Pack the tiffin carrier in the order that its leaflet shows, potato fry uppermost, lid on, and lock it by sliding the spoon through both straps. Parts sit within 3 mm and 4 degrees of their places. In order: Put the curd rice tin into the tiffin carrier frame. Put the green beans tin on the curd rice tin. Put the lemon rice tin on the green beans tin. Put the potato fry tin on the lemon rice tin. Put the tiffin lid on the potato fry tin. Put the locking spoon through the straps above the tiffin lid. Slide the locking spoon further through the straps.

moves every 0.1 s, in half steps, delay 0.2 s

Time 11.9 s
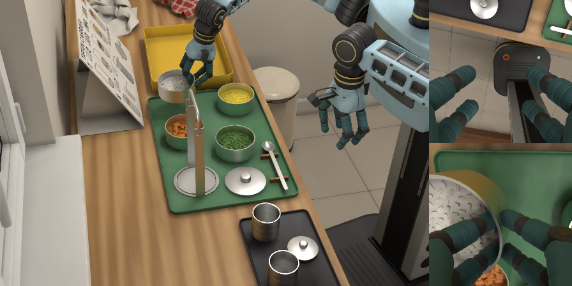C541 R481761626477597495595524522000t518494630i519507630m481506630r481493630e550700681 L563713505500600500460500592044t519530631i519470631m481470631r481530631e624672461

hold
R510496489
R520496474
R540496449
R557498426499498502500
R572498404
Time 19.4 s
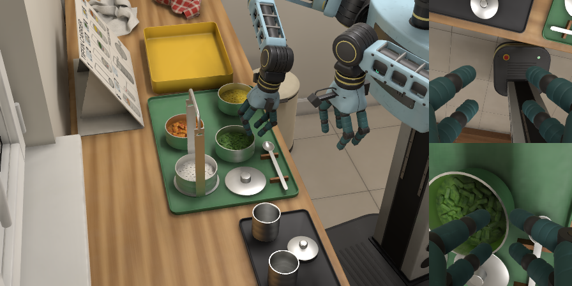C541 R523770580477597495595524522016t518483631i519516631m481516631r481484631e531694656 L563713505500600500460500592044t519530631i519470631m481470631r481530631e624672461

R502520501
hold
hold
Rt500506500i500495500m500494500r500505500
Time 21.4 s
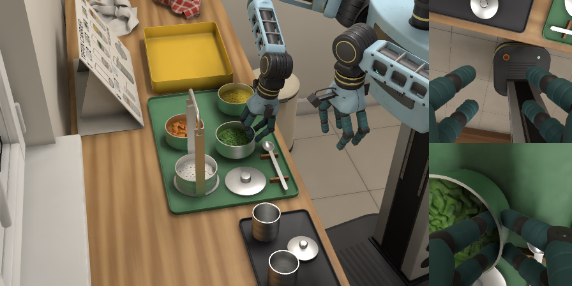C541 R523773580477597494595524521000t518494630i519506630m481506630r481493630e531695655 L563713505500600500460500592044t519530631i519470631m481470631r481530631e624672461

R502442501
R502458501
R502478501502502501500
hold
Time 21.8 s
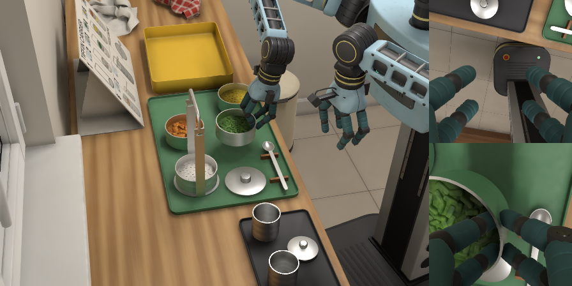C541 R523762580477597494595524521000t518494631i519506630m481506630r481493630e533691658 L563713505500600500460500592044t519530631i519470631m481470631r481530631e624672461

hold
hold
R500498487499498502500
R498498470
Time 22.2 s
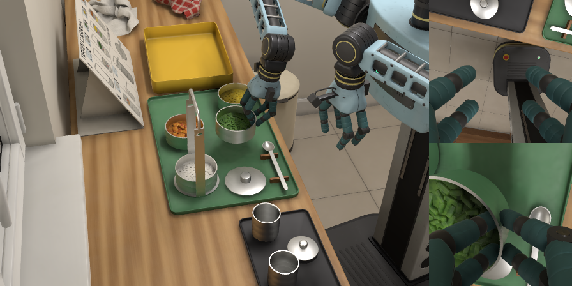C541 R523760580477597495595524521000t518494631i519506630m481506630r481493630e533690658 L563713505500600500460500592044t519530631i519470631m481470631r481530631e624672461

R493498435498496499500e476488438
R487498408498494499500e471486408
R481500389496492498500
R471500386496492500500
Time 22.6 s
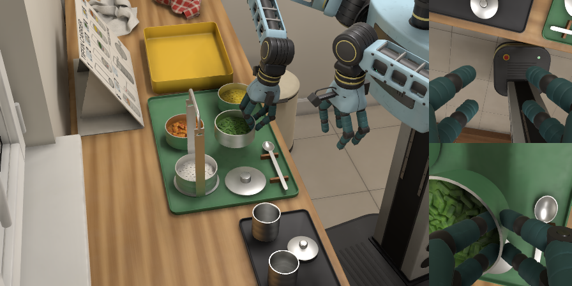C541 R522761574477597494595523522000t518494631i519506630m481506630r481493630e531689653 L563712505500600500460500592044t519530631i519470631m481470631r481530631e624672461

R456502407
R442502434495498504500t501523486m500467477
R427504462496498507500
R419504478
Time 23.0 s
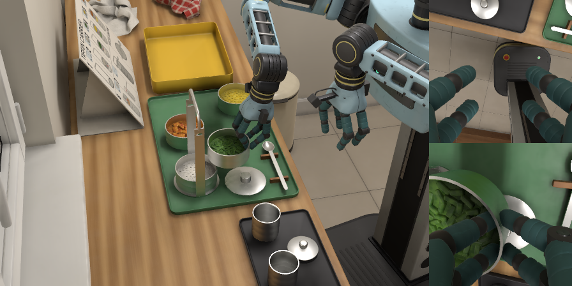C541 R516761556479597493594522525000t518494631i519506630m481506630r481493630e526689636 L563713505500600500460500592044t519530631i519470631m481470631r481530631e624672461

R417504486496500507500
R422504489496500507500
R441506492
R462510496497500505500
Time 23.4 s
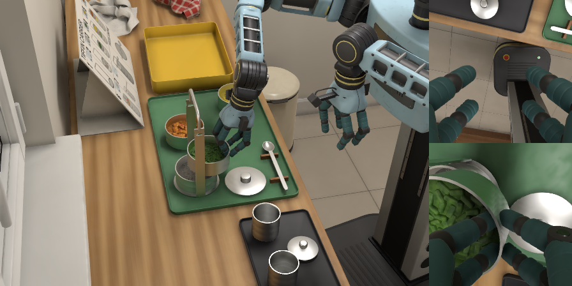C541 R503762551476597492593525525000t518494631i519506630m481506630r481493630e526691630 L563713505500600500460500592044t519530631i519470631m481470631r481530631e624672461

R482510500
R496508503
hold
R507500504
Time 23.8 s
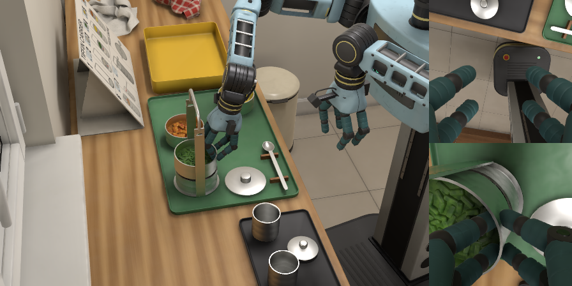C541 R496764550474596491593527525000t518494631i519506630m481506630r481493630e525693628 L563713505500600500460500592044t519530631i519470631m481470631r481530631e624672461

R505500503500500500500
R504500502502500496500
R499500502501500494500
R497500501502500492500t501518490i500475485m500474484r500527483
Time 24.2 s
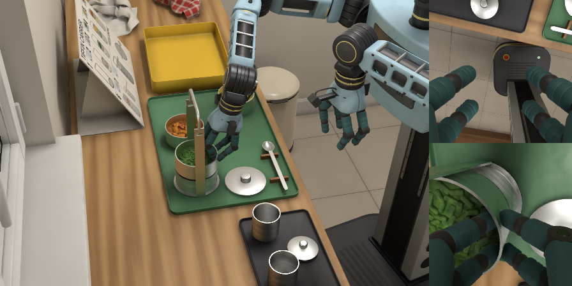C541 R497765550474596490593527525000t518494631i519506630m481506630r481493630e525694629 L563713505500600500460500592044t519530631i519470631m481470631r481530631e624672461

Rt500506497i500491496m500491496r500510495
R500500500t500499500i500501500m500501500r500499500
Rt500497500i500503500m500503500r500497500
R500502500500500500500t500496500i500505500m500505500r500495500
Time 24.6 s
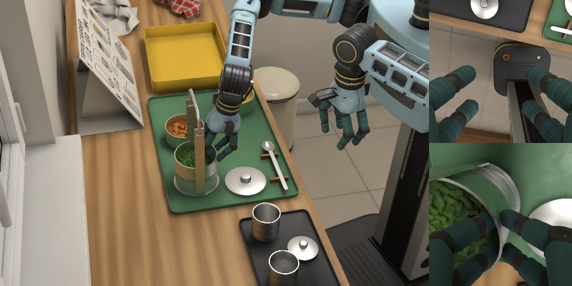C541 R496765550479597492594523525000t518492631i519507630m481507631r481492631e525694628 L564713505500600500460500592044t519530631i519470631m481470631r481530631e624672461

Rt501492500i500509501m500508500r500493500
R502500501i500509501m500508500r500493500
Ri500505501m500505500r500496500
Rt500499500m500502500r500499500
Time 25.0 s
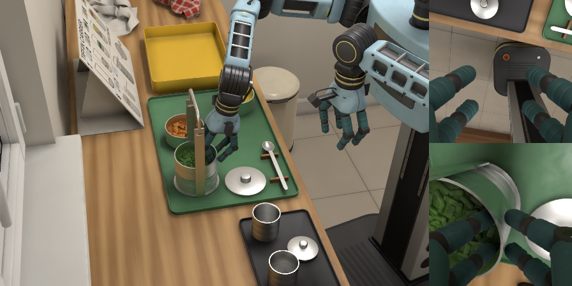C541 R496766550479597492594523525014t518485631i519515631m481514631r481485631e525695627 L563713505500600500460500592044t519530631i519470631m481470631r481530631e624672461

hold
hold
R501486503e502486496
R502470505e503482504
R509448518500496500500
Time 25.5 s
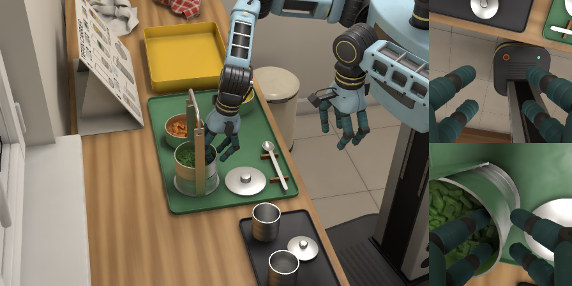C541 R496765550479597492594523525017t518484631i519516631m481516631r481484631e525695627 L563713505500600500460500592044t519530631i519470631m481470631r481530631e624672461

R515438540500492500500
R529456574500486500500
R540486606502482501500
R546510628502478501500
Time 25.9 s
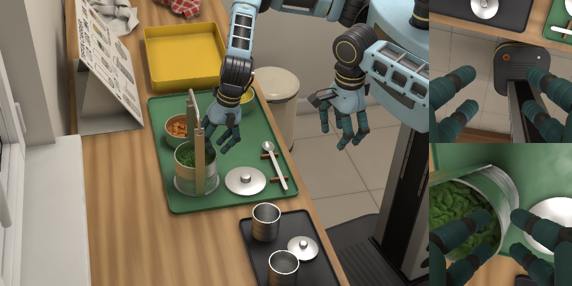C541 R497759552479597491593523527017t518484631i519516631m481516631r481484631e526691631 L563713505500600500460500592044t519530631i519470631m481470631r481530631e624672461

R546518637502476501500
R545516638503476499500
R544514640503478499500
R543512639503480499500
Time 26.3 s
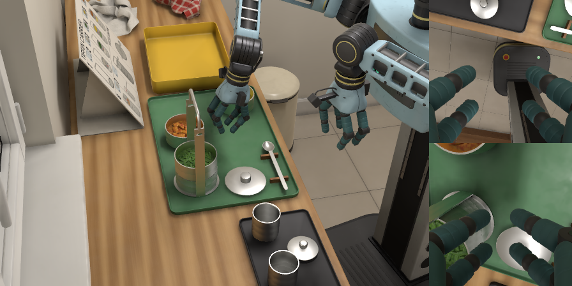C541 R504758572478597489589524538017t518484631i519516631m481516631r481484631e530691652 L563713505500600500460500592044t519530631i519470631m481470631r481530631e624672461

R543510639503480499500
R540508640503480499500
R540508640503480499500
R538508639503480499500
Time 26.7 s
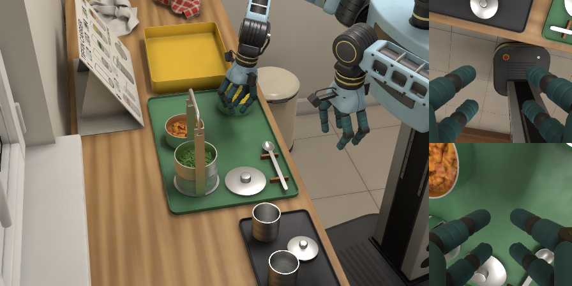C541 R512760598480597486583525550017t518484631i519516631m481516631r481484631e549700681 L563713505500600500460500592044t519530631i519470631m481470631r481530631e624672461

R538508639503482499500e653570566
R535506633503482499500
R534506621502484501500
R527506595502486501500
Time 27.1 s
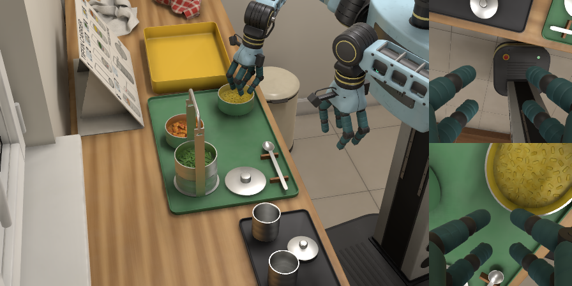C541 R518761622481597484576525560017t518484631i519516631m481516631r481484631e575711694 L563713505500600500460500592044t519530631i519470631m481470631r481530631e624672461

R520504566 L503500499
R510502537503496499500
hold
hold
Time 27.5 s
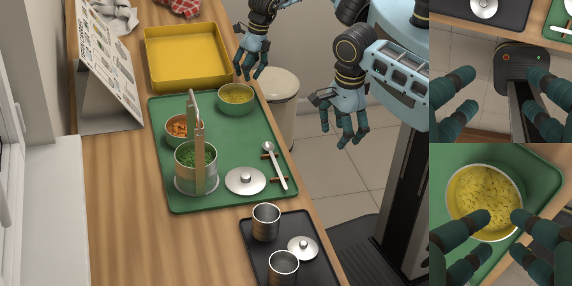C541 R522762637482597483572525565017t518484631i519516631m481516631r481484631e590716695 L564712505500600500460500592044t519530631i519470631m481470631r481530631e624672461

hold
hold
R504508500
R504522500
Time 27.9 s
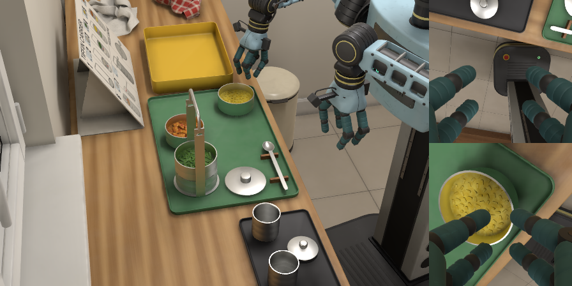C541 R522762638482597483572524565017t518484631i519516631m481516631r481484631e591716696 L563713505500600500460500592044t519530631i519470631m481470631r481530631e624672461

R505540498
R505552498e503502499
R505556498e501504498
R503550499
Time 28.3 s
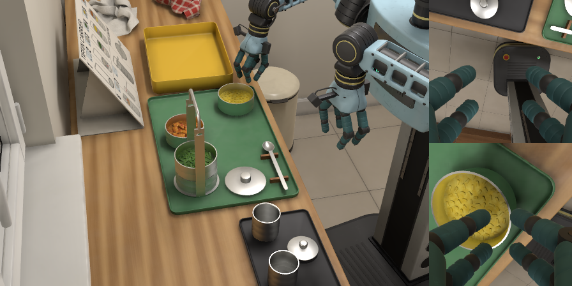C541 R522766638482597483572524565017t518484631i519516631m481516631r481484631e591716696 L563713505500600500460500592044t519530631i519470631m481470631r481530631e624672461

R502540501
R502532501502500501500
R503520499
hold
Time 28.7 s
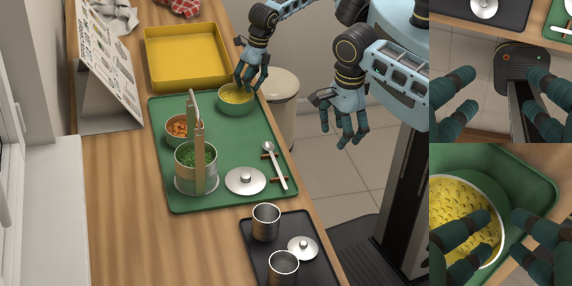C541 R522775638482597483572524565017t518484631i519516631m481516631r481484631e591716696 L563713505500600500460500592044t519530631i519470631m481470631r481530631e624672461

hold
Rt500505500i500495500m500496500r500505500
hold
Rt500505500i500494500m500496500r500505500
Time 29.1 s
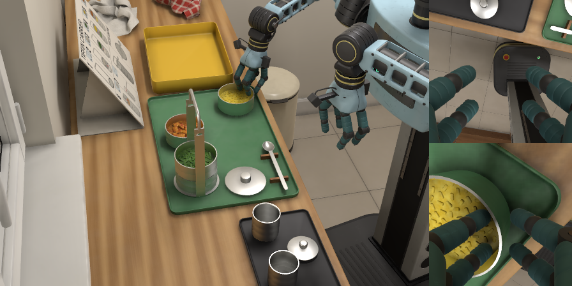C541 R522777638482597484572524566015t518485631i519516631m481516631r481485631e591715696 L563713505500600500460500592044t519530631i519470631m481470631r481530631e624672461

Rt500505500i500494500m500496500r500505500
Rt500505500i500494500m500496500r500505500
Rt500499500i500494500m500496500r500505500
Rt500498500i500499500m500496501r500500499
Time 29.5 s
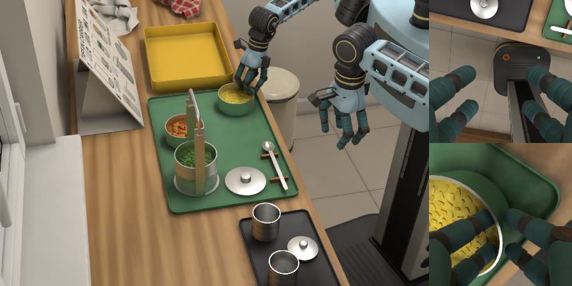C541 R522777638482597484572524566004t518490631i519510631m481511631r481490631e591715696 L563713505500600500460500592044t519530631i519470631m481470631r481530631e624672461

Ri500500499m500496500r500500499
Rm500495500
Rt500510495i500483492m500487493r500516493
Rt500517491i500473485m500477486r500527486
Rt500516493i500476487m500479487r500525487
R502496501t500517492i500475485m500477485r500527484
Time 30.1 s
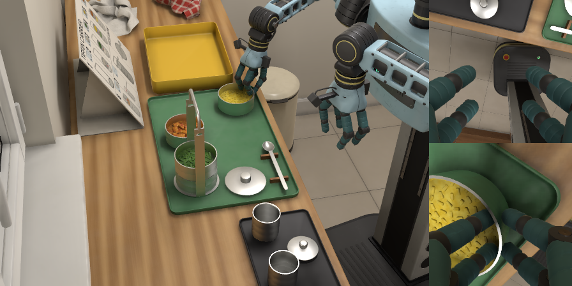C541 R522777638482597484572524566000t518490630i519506631m481506631r481491631e591715696 L563713505500600500460500592044t519530631i519470631m481470631r481530631e624672461

R502490501
R503480499t501516492
R503460499r500527484
R503442499
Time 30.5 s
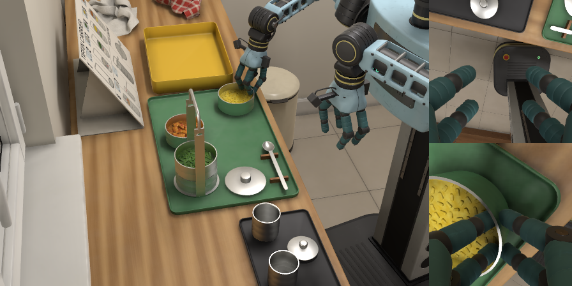C541 R522777638482597484572524566000t518491630i519506630m481506630r481492631e591715696 L563713505500600500460500592044t519530631i519470631m481470631r481530631e624672461

R503432499e503508499
R503430499t501518490i500472482m500474483r500530481
R501442498t501520489i500469479m500471480r500533478
R500458500t501523487i500466476m500469477r500535475
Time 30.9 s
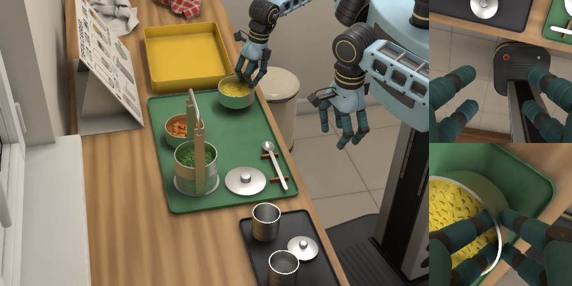C541 R522769638482597484572524566000t518491630i519506630m481506630r481492631e591715696 L563713505500600500460500592044t519530631i519470631m481470631r481530631e624672461

R500476500
R503488499
Ri500467476
hold
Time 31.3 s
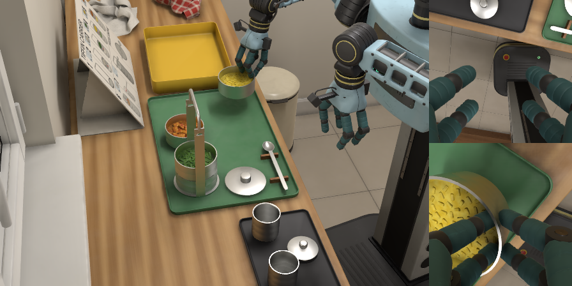C541 R522761638482597484572524566000t518491630i519505630m481505630r481492631e590716696 L563713505500600500460500592044t519530631i519470631m481470631r481530631e624672461

hold
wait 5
R501494485499502502500r500535474
R499492468499504502500
R494484438499508502500
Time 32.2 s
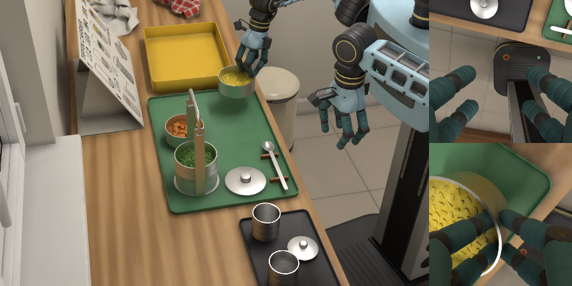C541 R522761638482597484572524566000t518491630i519505630m481505630r481492631e590716696 L563713505500600500460500592044t519530631i519470631m481470631r481530631e624672461

R490480411499514502500
R487474385496518503500
R486470371496520503500
R485468364496520503500
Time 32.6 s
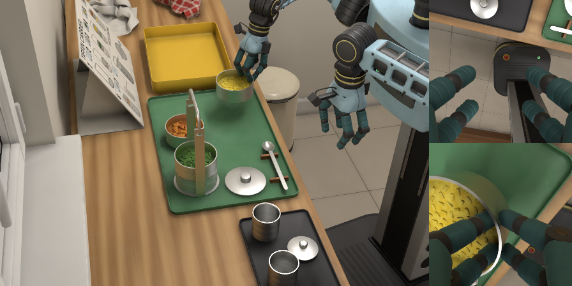C541 R521758627481597486575524561000t518491630i519505630m481505630r481492631e581713695 L563713506500600500460500592044t519530631i519470631m481470631r481530631e624672461

R486468362497520501500
R489470361497520501500e364422398
R491472360496522503500
R496476360498522504500
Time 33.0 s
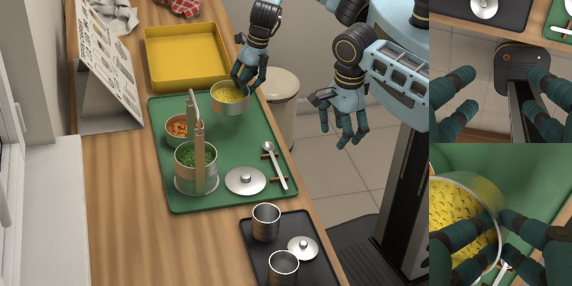C541 R518754605479597488582524552000t518491630i519505630m481505630r481492631e556702686 L563713505500600500460500592044t519530631i519470631m481470631r481530631e624672461

R503480360498522504500
R510486359496522503500
R515490359496524503500
R511494366497524501500e457472354
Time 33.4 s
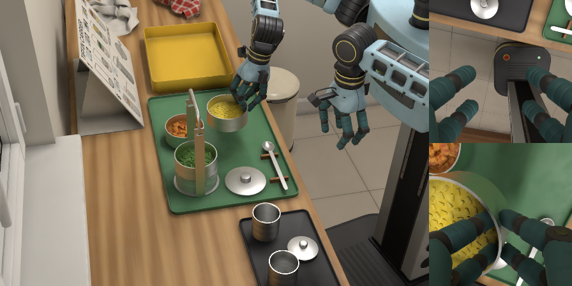C541 R517750578476597491589525539000t518491630i519505630m481505630r481492631e534688659 L563713505500600500460500592044t519530631i519470631m481470631r481530631e624672461

R501496377497522501500e473478366
R476500407495516504500t501522487m500470478r500536473
R452502437495508506500
R431502464496502507500
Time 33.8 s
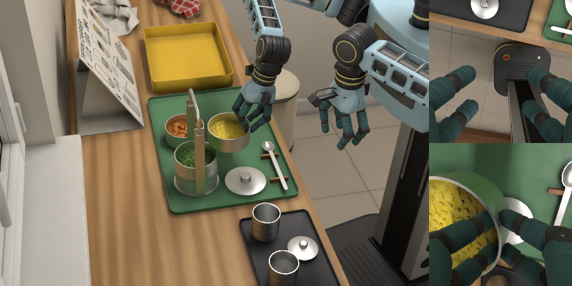C541 R517750557475597494593525527000t518491630i519505630m481505630r481492631e528684635 L564713505500600500460500592044t519530631i519470631m481470631r481530631e624672461

R421502479496500507500
R419504487496500507500
R424504490496500507500
R443506493
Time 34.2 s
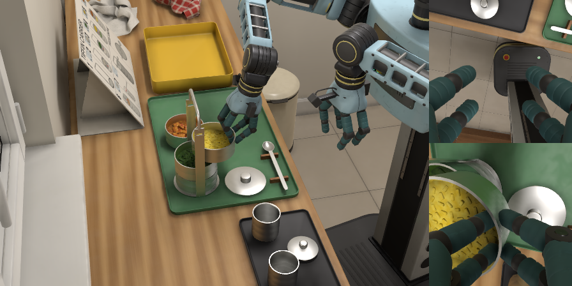C541 R506751551473596493593528526000t518491630i519505630m481505630r481492631e527686631 L564713505500600500460500592044t519530631i519470631m481470631r481530631e624672461

R462508499497500505500
R484508501
R496506503
R504502505
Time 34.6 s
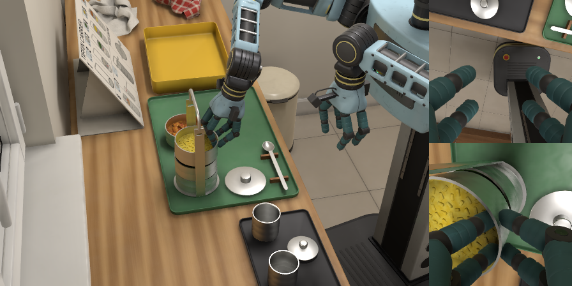C541 R497753550471595492592530526000t518491630i519505630m481505630r481492631e526688629 L563713505500600500460500592044t519530631i519470631m481470631r481530631e624672461

R507500504
R505498503500500500500
R502498501502500496500
R499500502503500495500
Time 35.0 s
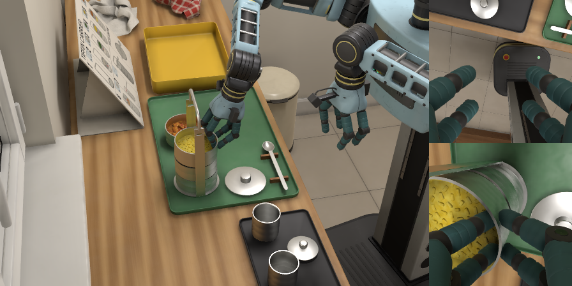C541 R497754550471595492592531525000t518491630i519505630m481505630r481492631e526688629 L564713505500600500460500592044t519530631i519470631m481470631r481530631e624672461

R497502501502500492500t500517491i500474483m500476485r500529481
R498500499501500494500t500506497i500490495m500491496r500511495
R500500500t500499500i500501500m500501500r500499500
Rt500497500i500503500m500503500r500497500
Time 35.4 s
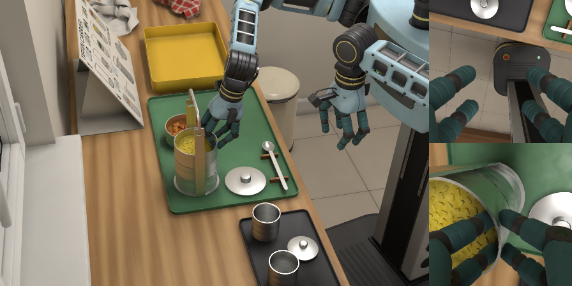C541 R497754550474596493593527526000t518491630i519505630m481505630r481492631e526689628 L564713505500600500460500592044t519530631i519470631m481470631r481530631e624672461

Rt500495500i500505500m500505500r500495500
Rt501494500i500509500m500509500r500494499
Rt501495500i500509500
Rt501498500i500506500r500497500
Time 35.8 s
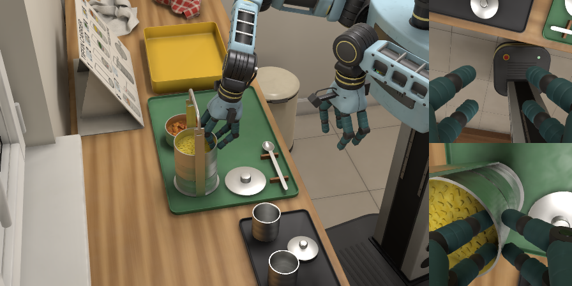C541 R497754550475597493593526526007t518487630i519510631m481510630r481488631e526689628 L564713505500600500460500592044t519530631i519470631m481470631r481530631e624672461

Ri500502500
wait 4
R501500503
hold
hold
R503484504
R503468506
